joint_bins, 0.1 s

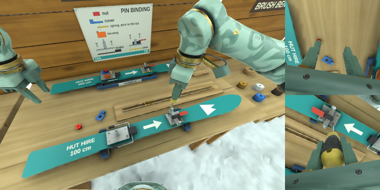R joints 94 33 -70 114 -139 139 150, 416 -125 223, 0 -2 -100, -85 53 0, 32. L joints 85 73 -66 111 137 -130 -6, 428 391 195, 0 1 -100, 100 2 0, 46. Torso joints 314. Base. Head 0 49. Camera 154 0 507, 66 0 -75, 0 -100 0

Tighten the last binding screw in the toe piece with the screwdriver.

136 128 128 125 133 130 119 0 128 128 128 128 128 128 128 107 128 128 128 128 128 128
